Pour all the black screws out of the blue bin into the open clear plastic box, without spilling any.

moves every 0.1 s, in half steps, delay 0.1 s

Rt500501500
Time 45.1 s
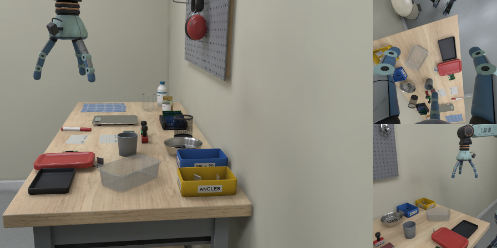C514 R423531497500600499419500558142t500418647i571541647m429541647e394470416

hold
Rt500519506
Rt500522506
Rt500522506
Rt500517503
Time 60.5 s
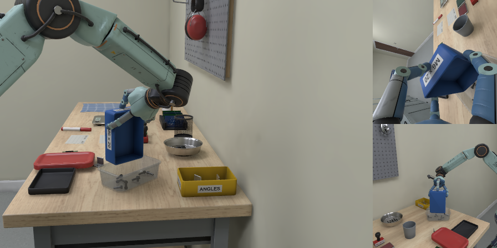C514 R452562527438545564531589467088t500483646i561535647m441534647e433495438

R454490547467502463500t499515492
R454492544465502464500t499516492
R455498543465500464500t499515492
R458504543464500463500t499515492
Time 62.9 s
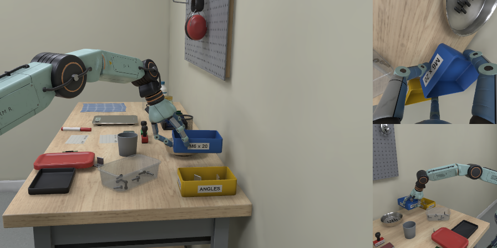C514 R492593553541591508590458509088t500482646i561534647m441534647e425529472

R524554500501492499500
R508558500
R500552500
R500538500
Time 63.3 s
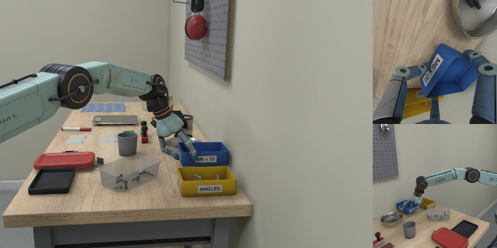C514 R497605553541591510590458513088t500482646i561534647m441534647e428536472

R500524500
R500514500
R499506501t499515493i466486500m536483498
hold
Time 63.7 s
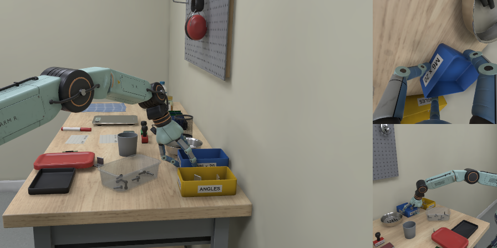C514 R497610553541591511590458513088t500482646i561534647m441534647e429538473

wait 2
Rt500489500i499499502m501500502
Rt500491498i495497503m504498503
Ri494497504m506497504
Rt500495500i493499504m506498504
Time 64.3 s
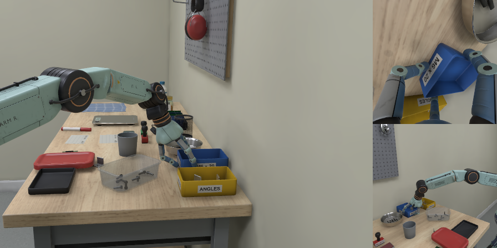C514 R497610554541590511590458513094t500476646i563534648m440533648e428538473

Rt500500501i493500503m506500503
R501504499i496503502m503503502
hold
R501504499
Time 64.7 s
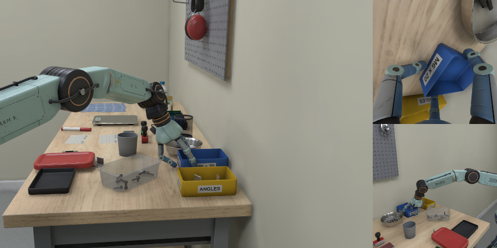C514 R497609554542590511589457513097t500473646i563535650m439535650e428537473

hold
hold
R501484501i504501498m495502498
R500462500i500499500m500499500
R500436500t500498500i500501500m501500500
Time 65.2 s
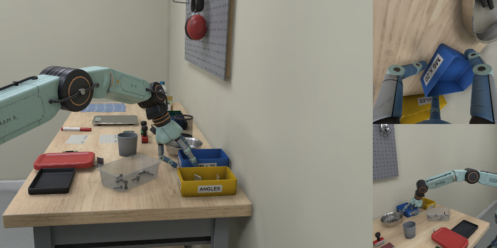C514 R497609554541590511590457513099t500474646i564537649m438537650e428537473

R496420498t500478501i502501500m498501500
R482412498t500459502i504502499m494503498
R466410495t500453501i505502498m493503497
R455422492t500468499i504502498m495502497
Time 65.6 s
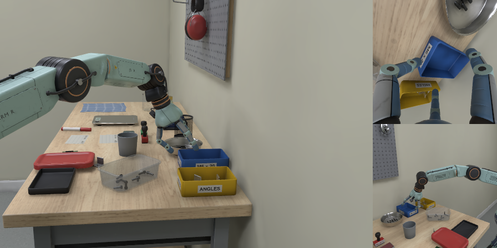C514 R495592553541590511590457513117t500453648i566539649m435539650e427530471

R451436490m496501498
R456454493t500493499i502501499
R468470494t500495499
R482486498t500498500m499501500
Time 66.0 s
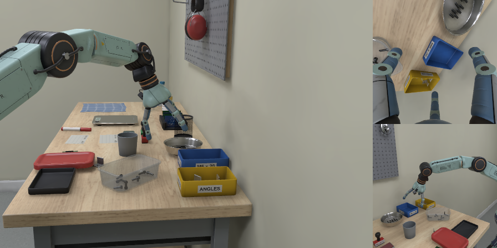C514 R486579552542590511589457513142t500421647i570540647m430540647e421516467

hold
hold
hold
hold
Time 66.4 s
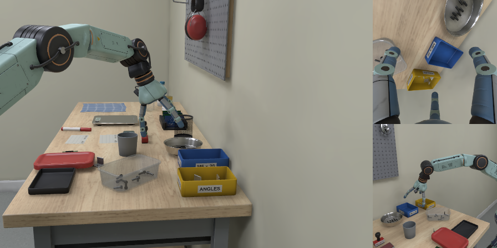C514 R483576551541590511590457513142t500418647i571541647m429541647e419514467

hold
hold
hold
hold
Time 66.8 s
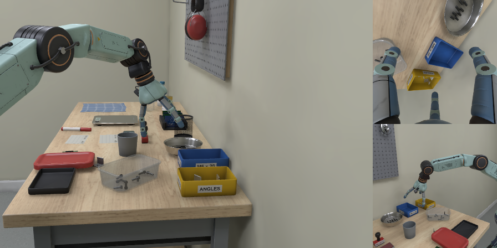C514 R483576551541590511590458513142t500418647i571541647m429541647e419514467

hold
hold
hold
hold
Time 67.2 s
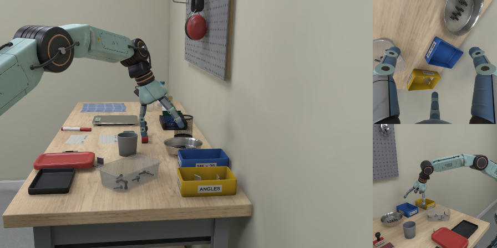C514 R483576551541590511590458513142t500418647i571541647m429541647e419514467

done
